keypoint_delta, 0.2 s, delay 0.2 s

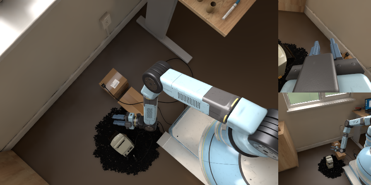R -116 1463 35, -97 24 9, -8 -62 78, 34. Camera 1764, 2 99 14, 100 -2 0

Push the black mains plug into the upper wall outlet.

R474496542502507534524519553
